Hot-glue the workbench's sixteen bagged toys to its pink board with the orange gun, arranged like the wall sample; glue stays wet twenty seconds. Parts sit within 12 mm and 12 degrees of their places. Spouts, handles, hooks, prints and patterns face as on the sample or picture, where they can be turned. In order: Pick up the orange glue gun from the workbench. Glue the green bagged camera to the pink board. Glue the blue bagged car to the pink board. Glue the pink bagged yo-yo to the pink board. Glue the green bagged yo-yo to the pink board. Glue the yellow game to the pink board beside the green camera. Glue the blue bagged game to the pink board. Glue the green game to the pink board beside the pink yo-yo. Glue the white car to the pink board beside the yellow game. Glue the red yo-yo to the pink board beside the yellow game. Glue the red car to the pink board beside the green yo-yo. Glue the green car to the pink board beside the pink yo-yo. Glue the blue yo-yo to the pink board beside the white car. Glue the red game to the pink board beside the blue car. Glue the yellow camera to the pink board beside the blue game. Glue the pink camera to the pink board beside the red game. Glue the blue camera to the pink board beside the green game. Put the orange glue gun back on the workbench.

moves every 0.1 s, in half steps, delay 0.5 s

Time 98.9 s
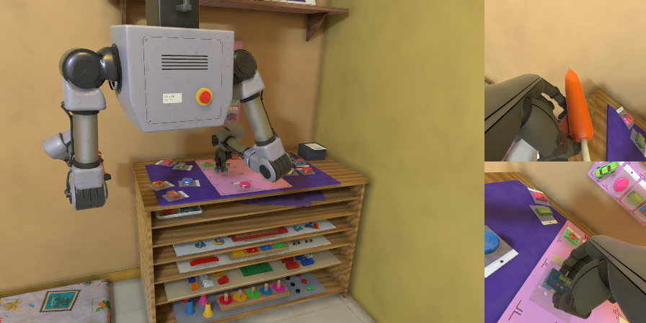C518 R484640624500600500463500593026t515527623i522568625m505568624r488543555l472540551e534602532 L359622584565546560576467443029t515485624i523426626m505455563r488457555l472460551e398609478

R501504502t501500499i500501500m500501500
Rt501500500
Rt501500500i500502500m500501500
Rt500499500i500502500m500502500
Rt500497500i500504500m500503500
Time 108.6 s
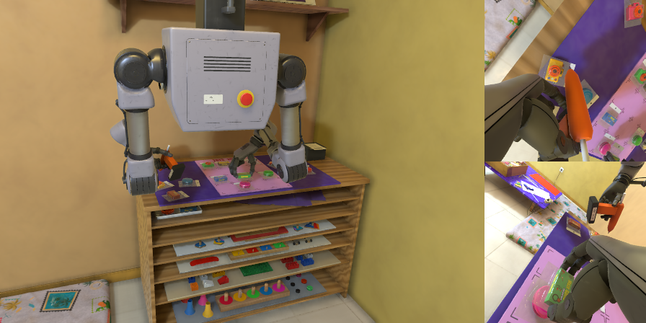C518 R521639605499600500404500472054t515510624i523577625m505579625r488542556l472539551e561606539 L442623595595524520528406480029t515484624i523426626m505455563r488457555l472460551e437608507

B478449445
Lt504488499 B482456453
B486464461
B489471469
B492480479
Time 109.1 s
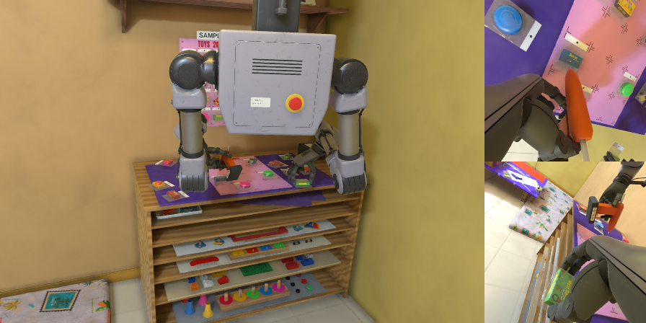C518 R582639589499600500400499496054t515510624i523577625m505579625r488542556l472539551e604606515 L502623599597524496522406474029t515484624i523426626m505455563r488457555l472460551e476608514

B496490490
L492498502
hold
hold
hold
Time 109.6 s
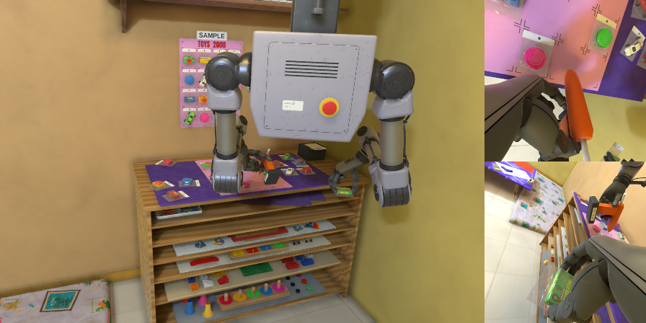C518 R614639573500600500400500510054t515510624i523577625m505579625r488542556l472539551e625606497 L536623594596524483518406471029t516484625i523426626m505455563r488457555l472460551e498608514

hold
hold
L498502501
L498516501t503480496i498521494m500500501r500500501l500500501
L496532500t504469492i498531489m500500502
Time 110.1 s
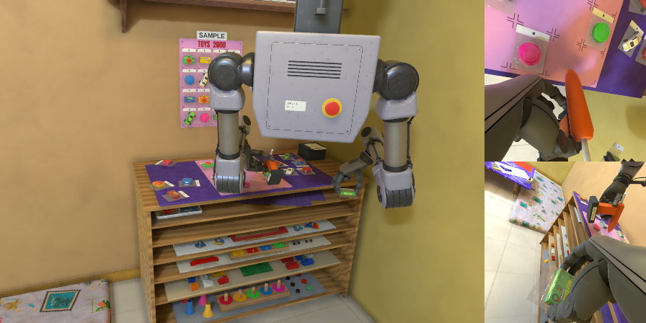C518 R614639573500600500400500510054t515510624i523577625m505579625r488542556l472539551e625606497 L536623594596524483518406471029t516484625i523426626m505455563r488457555l472460551e498608514

L494538501500498500500t504465490i497535487m500500501
L494536501i497534487
L497522502t506469491m500500499
L498506501l500500499
hold
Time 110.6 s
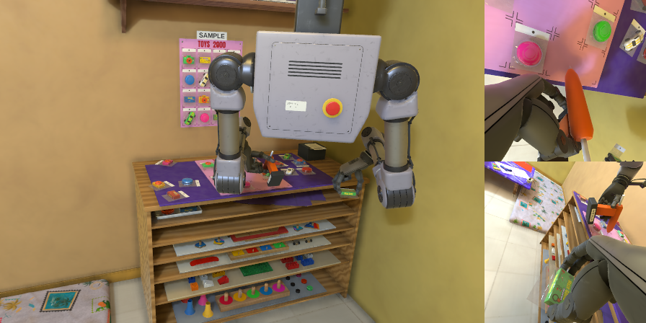C518 R614639573500600500400500510054t515510624i523577625m505579625r488542556l472539551e626606497 L536627594596524483518406471025t515482624i523428625m505455564r488457556l472460551e498608513

hold
L500484500t508473492i497529489r500500499
L500468500t508478495i498524492
L501458502t508482496i498521494
L501460502t506485497i498518495
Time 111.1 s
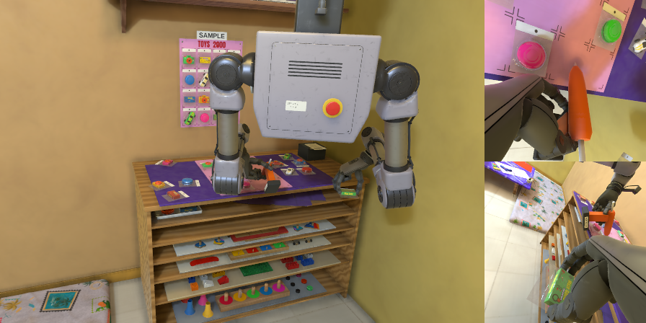C518 R614639573500600500400500510054t515510624i523577625m505579625r488542556l472539551e626606497 L535632594596524484518406471022t513480624i523429625m505455563r488457556l472460551e497608512

L500474500t504486498i498517496
Lt503486498i498516496
L500498500499500498500t502486498i498515496
Lt503486498i499514497
Lt503487498
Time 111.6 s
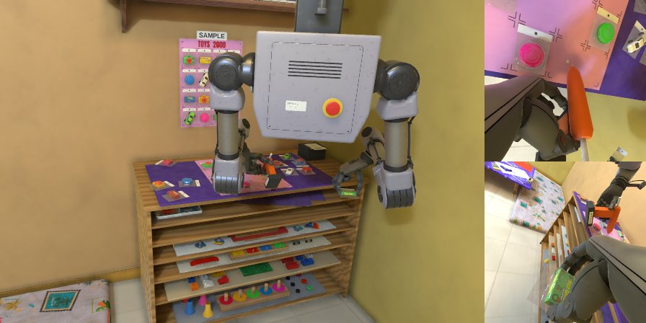C518 R614639573500600500400500510054t515510624i523577625m505579625r488542556l472539551e626606497 L535624594596524484519406471025t516482624i523428626m505455563r488457555l472460551e497608513

hold
Li498514497
L497500502t503488499
L486500515
L469502533
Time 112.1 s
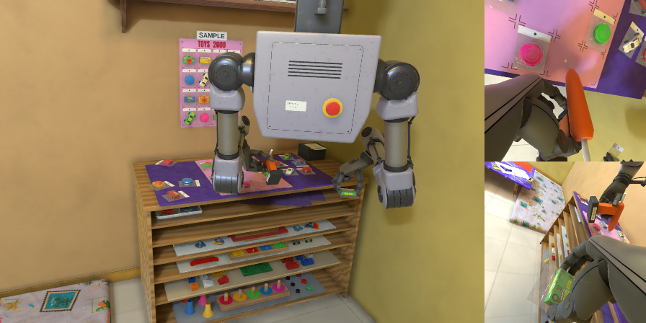C518 R614639573500600500400500510054t515510624i523577625m505579625r488542556l472539551e626606497 L535623594596523484518406471028t515483625i523426626m505455563r488457555l472460551e496608514

L441502561t503488498
L419504582
L406504596
L405504597500500500500
Rm500493498r500501500l500501500 L410504594
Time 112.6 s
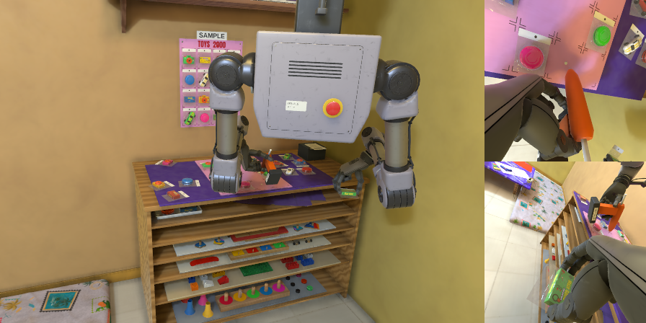C518 R614639573500600500400500510054t515510624i523577625m505579625r488542556l472539551e626606497 L532624598596523484518406471028t515484625i523426626m505455563r488457555l472460551e492607517

L413506592498500501500
L430508573498500501500
L453512550
L478520522
L494522506
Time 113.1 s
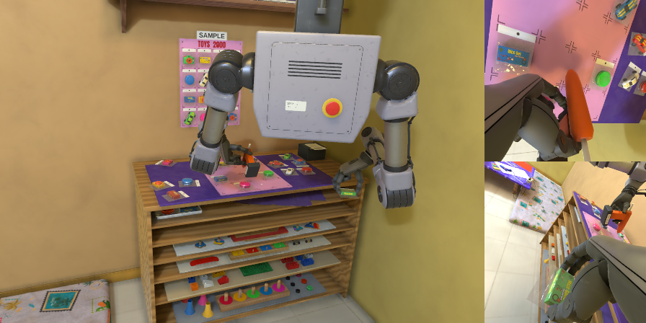C518 R614639573500600500400500510054t515510624i523577625m505579625r488542556l472540551e626606497 L509625622596523483517406471028t515484625i523426626m505455563r488457555l472460551e474596539

L502514499
hold
hold
hold
Lt503480496i498521494m500500501r500500501l500500501
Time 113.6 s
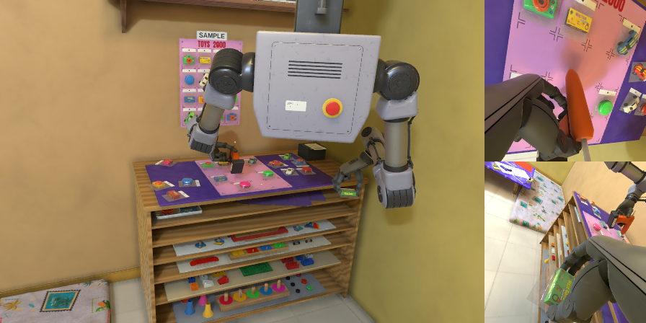C518 R614639573500600500400500510054t515510624i523577625m505579625r488543556l472540551e626606497 L497629633596523482517406472028t515484625i523426626m505455563r488457555l472460551e472586553

Lt504470492i497531489
Lt505466490i497535486
Lm500500499
Lt506470491
L500498500t506473493i497529489r500500499l500500499
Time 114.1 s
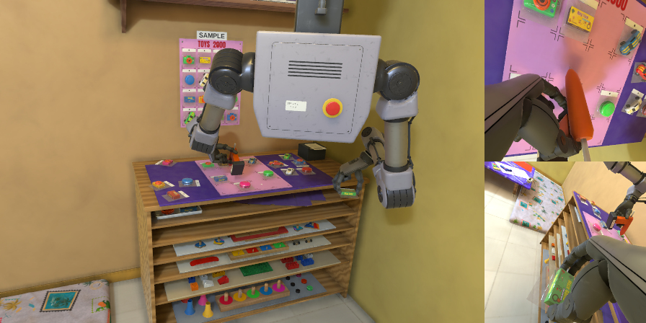C518 R614639573500600500400500510054t515510624i523577625m505579625r488543556l472540551e626606497 L497630633596523483518406472027t515483625i523426626m505455563r488457556l472460551e472586553

L500488500t506479495i498524492
L498478501t506483497i498520494
L498470501t506485497i498518495
L500470500t505486498i498516496
L500480500t504487498i498515496
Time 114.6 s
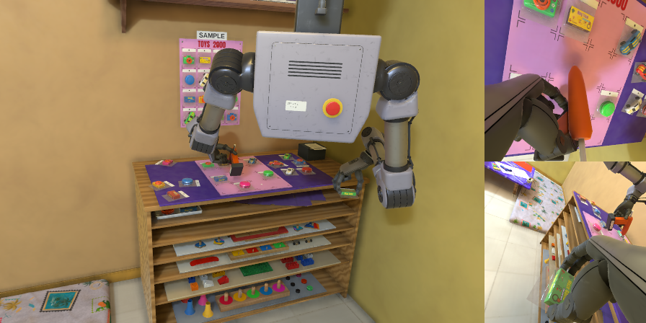C518 R614639573500600500400500510054t515510624i523577625m505579625r488543556l472540551e626606497 L497630633596523483518406472022t514480624i523429625m505455563r488457556l472460551e472586553

Lt503487498i498515497
Lt503487498i498514497
Lt503488498
hold
Lt503489499i499514497 B500501501
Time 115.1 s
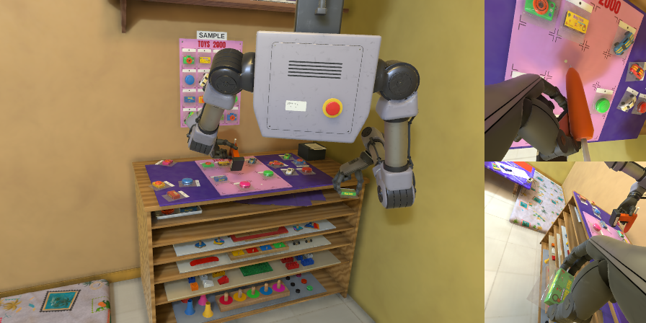C518 R614639573500600500400500510054t515510624i523577625m505579625r488543556l472540551e626606497 L497623633596523483518406472027t516483625i523427626m505456563r488457555l472460551e471587552

B503504508
B508510521
B514518536
B519525550
L493496504 B523530560
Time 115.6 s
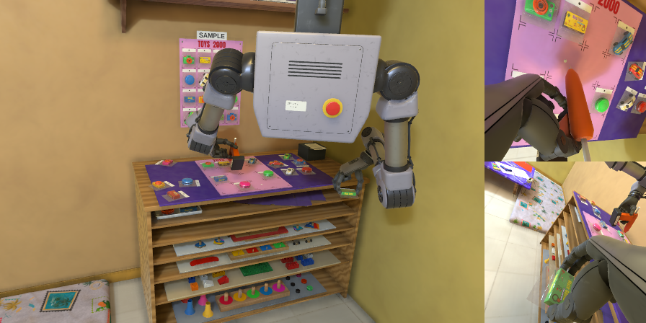C518 R614639573500600500400500510054t515510624i523577625m505579625r488543556l472540551e625606497 L497623633596523483518406472028t516484625i523426626m505456563r488457555l472460551e471586552

B524534567
B525536571
B525536571
B525534569
B523531563
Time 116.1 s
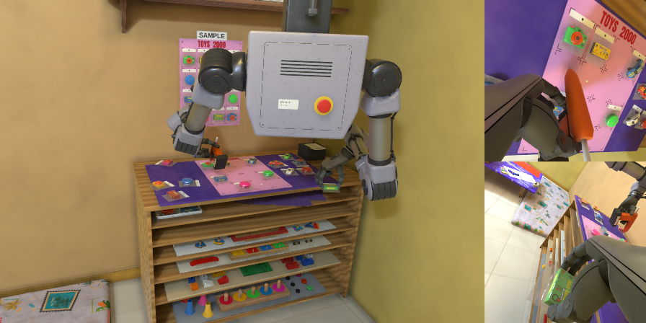C518 R590639590500600500400500495054t515510624i523577625m505579625r488543556l472540551e613606516 L466623633597523497522406475028t516484625i523426626m505456563r488457555l472460551e452586549

B519526553
B514520539
B510513527
B504505512
hold
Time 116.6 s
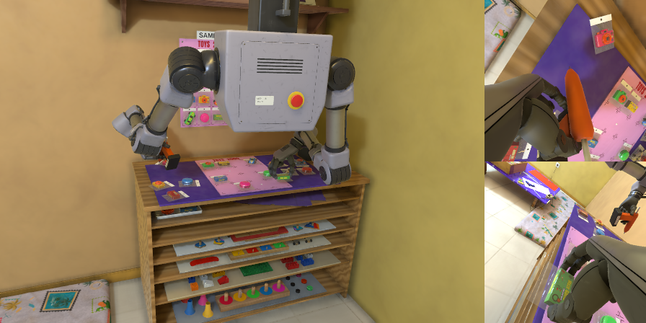C518 R542639611500600500405500469054t515510624i523577625m505579625r488543556l472540551e584606546 L411623620595523523528406481028t516484625i523426626m505456563r488457555l472460551e420586535

hold
hold
hold
R508510502500502500500
R521522504500504500500 Lt502488498i499513497
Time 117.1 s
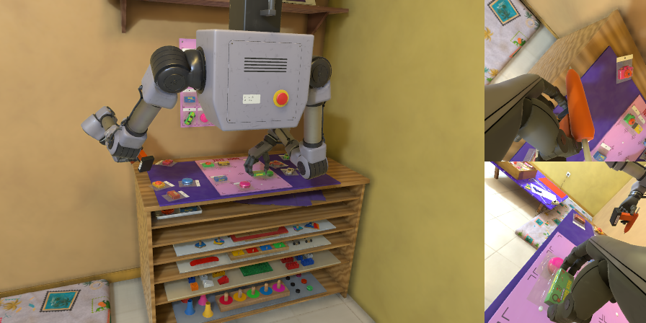C518 R526639615500600500408500461054t515510624i523577625m505579625r488543556l472540551e573606554 L395623613592523531529406484028t516484625i523426626m505456563r488457555l472460551e410586529

R518540503
R508550502
R500546500
R498530501t501510500i500495500m500495499
R500514500t500503500i500498500m500498500
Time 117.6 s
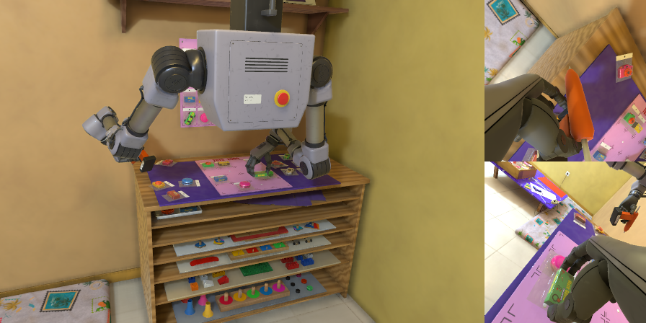C518 R529641615500600500407500463054t515510624i523577625m505579625r488543556l472540551e576606553 L395623613592523530529406484028t515484625i523426626m505456563r488457555l472460551e411586529

Rt500499500i500501500m500501500
R500500500
Rt500499500i500501500m500501500
Rt500499500i500501500m500502500
Rt500497500i500504500m500504500
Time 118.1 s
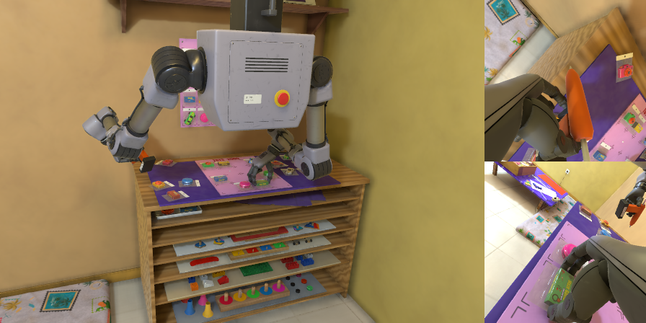C518 R530651616500600500407499463054t515509624i523577626m505579625r488543556l472540551e575606552 L395623613592523530529406484028t515483625i523425626m505456563r488457555l472460551e411586529

Rt500495500m500504500
hold
Rt500498500
Rt500501500
Rt500502500m500501500
Rt500503500
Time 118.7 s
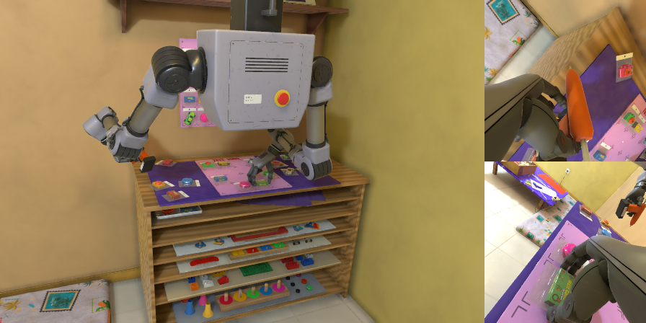C518 R530651615500600500407500463062t515506624i524581626m505583625r488543556l472540551e575606552 L395623613592523530529406484028t515483625i523425626m505456563r488457555l472460551e411586529

Rm500502500
hold
R500498500 L502500499
R500482500 L509500499505500504500
R501462502t500502500i500499500m500499500r500497510l501497509 L519498500511502510500
R508452509500504500500t500506500m500495500 L537496499519502516500
R519456524500510500500 L550496498527504521500
R542472550500522500500t500501500m500499500 L557498494532504525500
R563490577500534500500t500505500i500497500m500498500l500500499 L560496494532504525500
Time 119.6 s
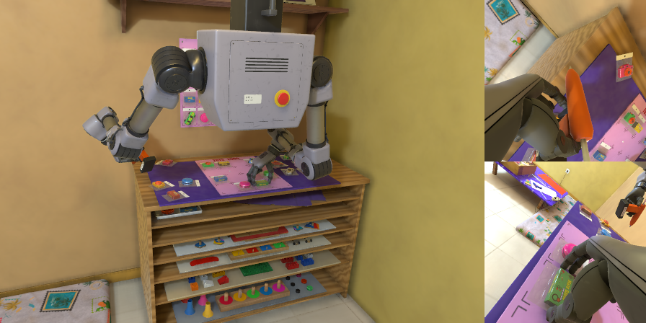C518 R529649616499600500407500463063t515506624i524582626m505585625r488543556l472540551e575606552 L396623613592524531530406482028t515483625i523425626m505456563r488457555l472460551e411588528

R575498593500540500500t500501500i500499500m500499500l500500499 L561496496532504525500
R578498598500542500500t500503500i500499500m500498500 L559496497534504526500
R578500595500542500500t501500500i500501500m500499500l500500501 L556496496534504526500
R578500595502542499500t501500500m500501500 L557496494532504525500
R579500597502542499500t500499500m500501500 L558496495532504525500
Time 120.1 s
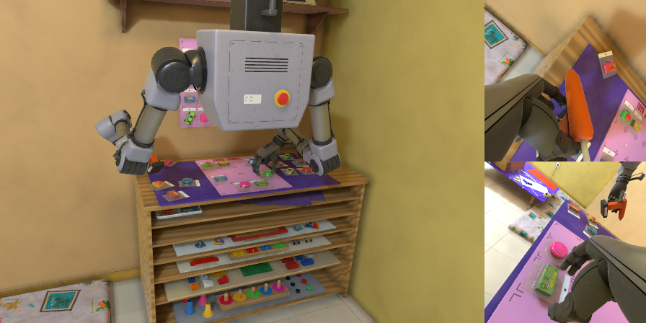C518 R538641626500600500402500478055t515512624i523580626m505581625r489540566l473537560e588601560 L409623612587535535548422460028t515484624i523425626m505456563r488457555l472460551e422599515

R574500591502538499500t499500500 L553496496529504525500
R558502573502530499500 L540498497523504519500
R538502547502520499500 L525498499514502512500
R516502523502510499500 L511498498508500505500
R504500507502504499500
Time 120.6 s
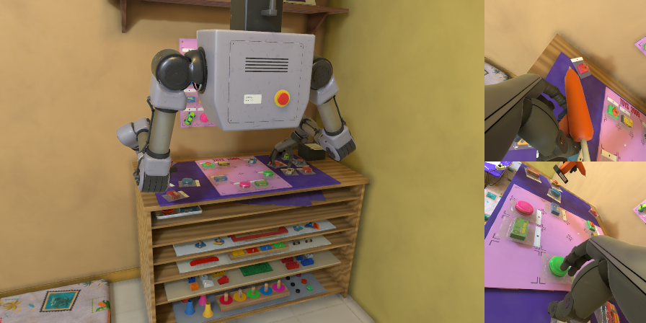C518 R559640652500600499401500517052t516513624i523580626m505581625r489540566l473537560e601590572 L424623611578544544562452438028t515484624i523426626m505456563r488457555l472460551e442607504

hold
hold
R498510501
R497524502500498500500
R496540500
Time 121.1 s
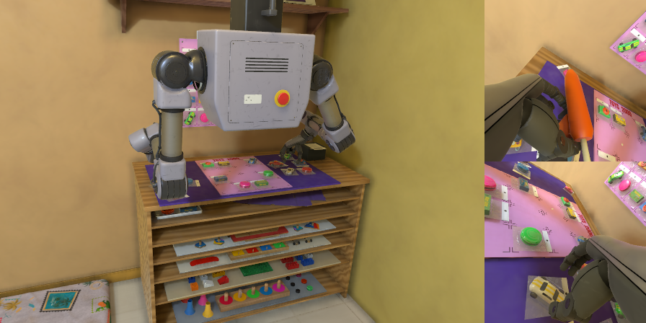C518 R569640663500600500406500533052t515513624i523580626m505581625r489540566l473537560e601586578 L431622610574546549565467432028t515484624i523426626m505456563r488457555l472460551e453608500

R497550499t500502500i500498500m500498500
R500544500t500505500i500495500m500495500
R498530501t500501500i500499500m500499500 L500500500
R501514502t501506499i500497499m500497499r500500499l500500499
R500504500t500501500i500498500m500498500r500500501
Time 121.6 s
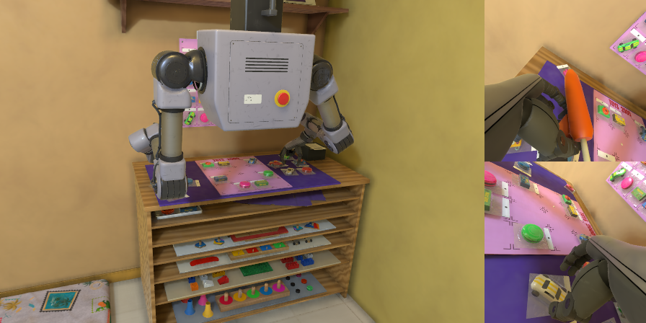C518 R568645663500600500405500532052t515513624i523580626m505581625r489540566l473537560e598588578 L431622611574546549565466432028t515484624i523426626m505456563r488457555l472460551e453608500

Rt500501500m500499500r500500501
Rt500505500i500496500m500498500r500500499l500500499
Rt501511499i499494499m500495499r500500497l500500497
Rt501511498i499493499
Rt501511498i500494499m500495499r500500497l500500498 Lt504488499
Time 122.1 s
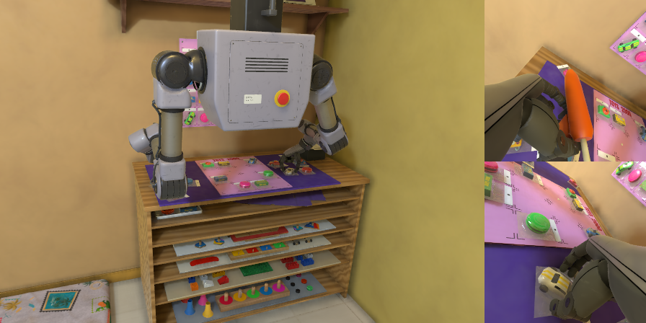C518 R568652663500600500405500532043t515518624i523576625m505576625r489540566l473537559e595589579 L431622611574546549565466432028t515484624i523426626m505456563r488457555l472460551e453608500

Ri499493499m500495499r500500497l500500498
Rr500500497l500500498
Rr500500497l500500498
R498498501t501510498r500501497l500501498
R498482501
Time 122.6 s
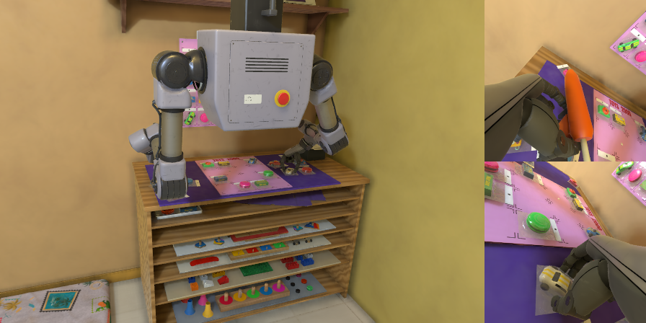C518 R568652663500600500405500532036t515522624i523573625m505572624r489540563l473537556e595589579 L431622611574546548565466432029t515484625i523426626m505456563r488457555l472460551e453608500

R497462499
R490446499r500501498l500501498
R476446498500498500500
R438464493501494502500
R401486490501492502500
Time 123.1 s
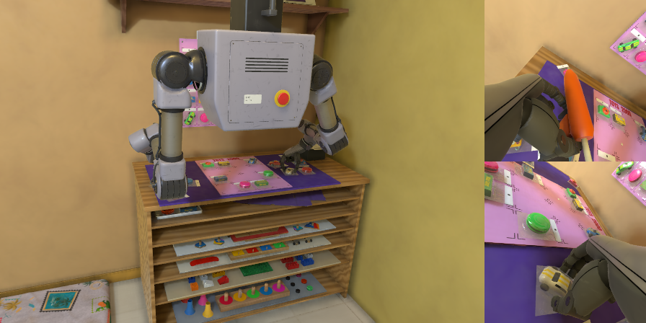C518 R568651663500600500405500532035t515522624i523572625m505572624r488541558l473538553e595589579 L430622610574546548565466432029t516484625i523426626m505456563r488457555l472460551e452609500

R381498488500492500500r500501499l500501500
R374496489500492500500 Lt502488498
R372496489500492500500
R373496488500490500500
R375498487500490500500
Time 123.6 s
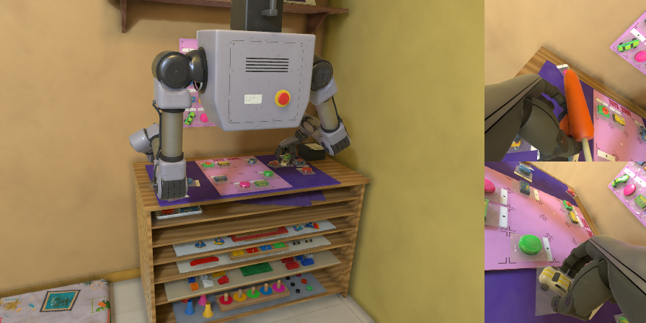C518 R555640662500600501404500529035t515522624i523572625m505572624r488542556l472539551e592592578 L431623611574546548565466432029t516484625i523426626m505456563r488457555l472460551e453609500

R371496487500490500500
R373496488500492500500
R383496489500492500500
R412498490500494500500
R442498493501496502500
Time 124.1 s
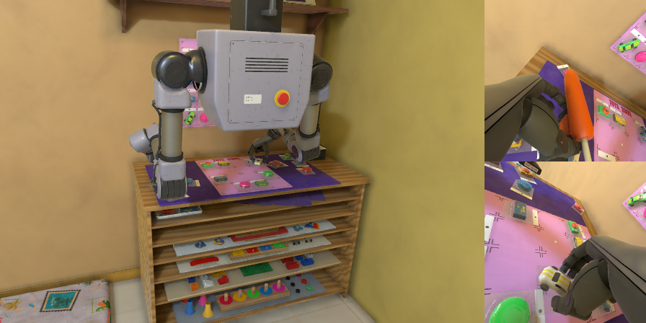C518 R521640658500600501402500521035t515522624i523572625m505572624r488543555l472540551e562599578 L431622610574546549565466432029t516484625i523426626m505456563r488457555l472460551e453608500

R473500498
hold
R500500500
hold
hold
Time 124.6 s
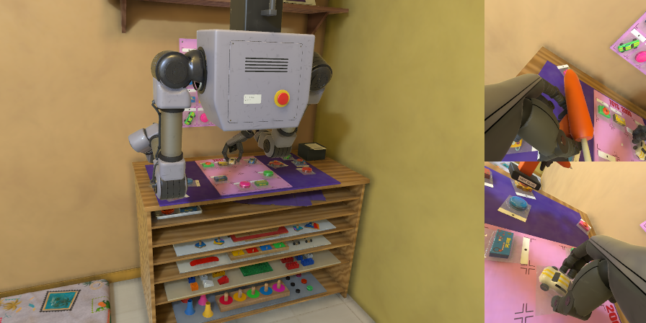C518 R494639655500600500401500515035t515522624i523572625m505572624r488543555l472540551e539596578 L430622610574546549565466432029t516484625i523426626m505456563r488457555l472460551e453608500

hold
Lt501488499
R503500501
hold
hold
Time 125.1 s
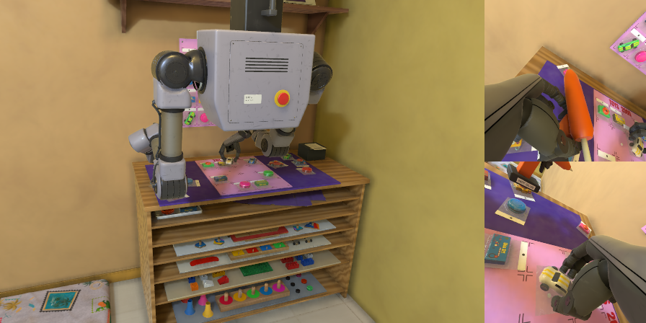C518 R493639655499600501401499514035t515522624i523572625m505572624r488543555l472540551e538596577 L431622610574546548565466432029t516484625i523426626m505456563r488457555l472460551e452608500

hold
R498510501499500498500
R498522501
R498538501
R500550500
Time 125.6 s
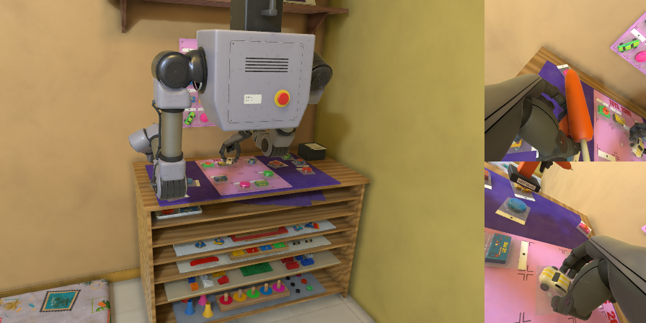C518 R493639655499600501401499514035t515522624i523572625m505572624r488543555l472540551e539596577 L431622610574546548565466432029t514484625i523426626m505456563r488457555l472460551e452608500

R500544500 Lt504488499
R500528500t500507499i500496500m500497500
R501514502t500503500i500499500m500499500
Rt500499500i500500499m500500499
R500502500i500501500m500501500
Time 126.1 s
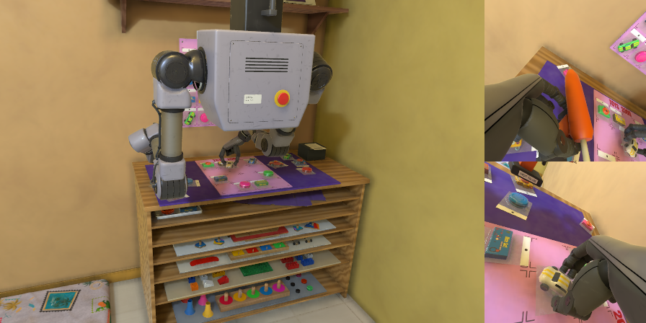C518 R493647655500600500401500514035t515522624i523572625m505572624r488543555l472540551e539596578 L431622610574546548565466432029t514484625i523426626m505456563r488457555l472460551e453608500

Rt500499500i500501500m500501500
Rt500499500m500501500
Rt500497500i500503500m500503500
Rt500495500i500505500m500503500
Ri501505500
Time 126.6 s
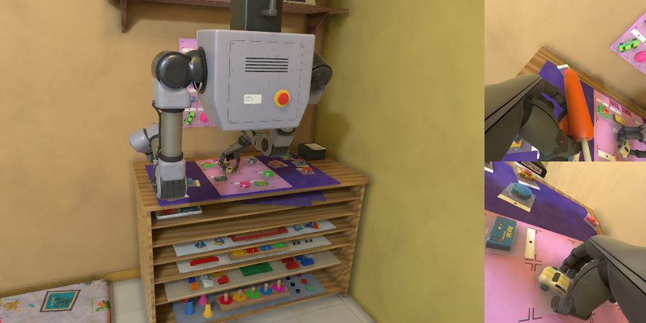C518 R493651655500600500401500514038t515520624i523573625m505573624r488543555l472540551e539595578 L431622610574546548565466432029t515484625i523426626m505456563r488457555l472460551e453608500

Rt501496500i500504500
R500500500i500503500
hold
Rt500501500i500501500
hold
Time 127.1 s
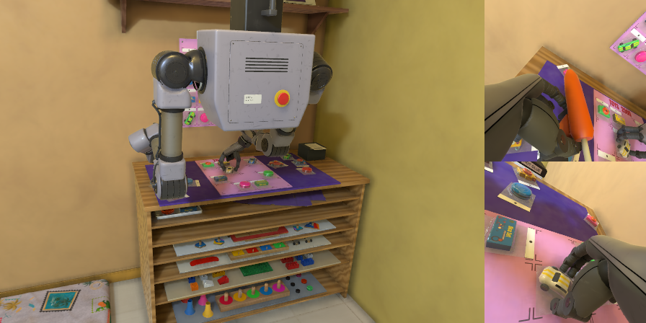C518 R493651655500600500401500514045t515517624i523577625m505576625r488543555l472540551e539596578 L431622610574546548565466432029t515484625i523426626m505456563r488457555l472460551e453608500

Ri500499500
R500496500t499501500 L498498501
R500478500t499501500i500498500 L495498510492500495500
R498460504t500498500i500501500m500503500r500499504l500499503 L487500522483498487500
R494452518500498500500t500494500i500505500m500507500r500499505l500499504 L475500541468496475500
R490456530t500494500i501506500m500507500r500499506l500499505 L468502555458496465500t502488498
R487472541498496501500r500499505l500499504 L462500565452496459500
R490490541t500498500r500499505l500499504 L461502563449494458500
R495498526500498500500r500499504 L462502560447494459500
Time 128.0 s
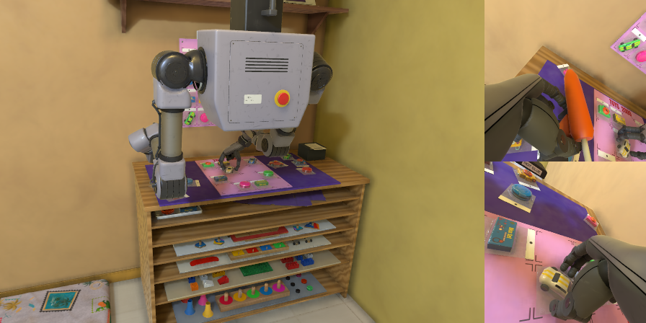C518 R494648655500600500401500515047t515516624i523578625m505576625r488543556l472540551e539596578 L430622612576546547564462434029t515484625i523426626m505456563r488457555l472460551e450608504

L464504557451494462500
L472502543464496471500
L483500526477498481500
L495502510489498493500
hold
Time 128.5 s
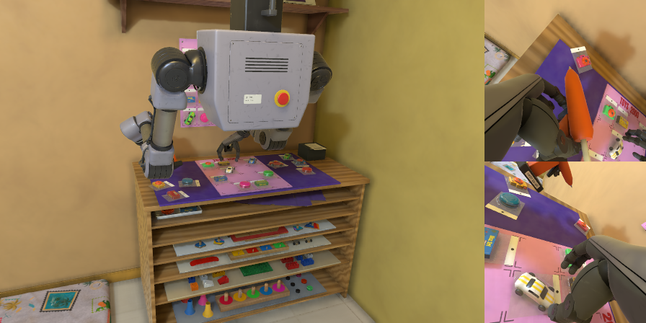C518 R491640663500600500401500512059t515510624i524584625m505584625r489541565l473538558e537589587 L422623626588533534545420461028t515484625i523426626m505456563r488457555l472460551e432596533

L500500500498500501500
hold
hold
hold
hold
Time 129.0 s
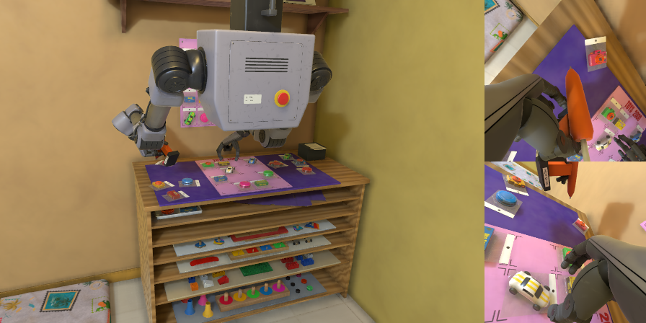C518 R491640664500600500401500512060t515510624i524584625m505584625r489540566l473538559e536589587 L417623634593523529529406483028t515484625i523426626m505456563r488457555l472460551e425584546

L502500499
hold
hold
hold
B499496496
